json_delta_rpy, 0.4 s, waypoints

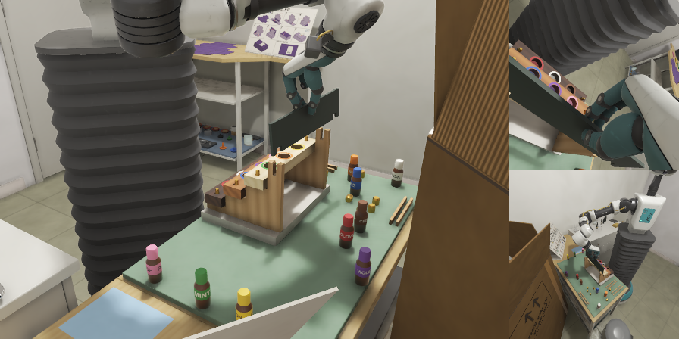R 330 -379 254, 22 15 -96, -62 78 -2, 2, tips 15 38 124, 24 55 126, 6 55 125, -10 43 56, -22 42 51. Base. Camera 49 -1150 513, 20 88 -43, 97 -22 0

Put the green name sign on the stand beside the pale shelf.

{"arm": {"position": {"x": -9.1, "y": -0.8, "z": -10.3}, "rotation": {"roll": -0.3, "pitch": 0.3, "yaw": 6.0}, "grip": 0.00, "thumb": {"thumb_x": 1.3, "thumb_y": 12.2, "thumb_z": -4.2}, "index": {"index_x": -1.1, "index_y": -6.1, "index_z": -2.5}, "middle": {"middle_x": -0.5, "middle_y": -6.1, "middle_z": -3.1}, "ring": {"ring_x": -0.2, "ring_y": -0.5, "ring_z": -0.3}, "little": {"little_x": 0.4, "little_y": 0.0, "little_z": -0.1}}, "base": {"forward": 0.2, "left": -0.1, "turn_left": 0.0}}
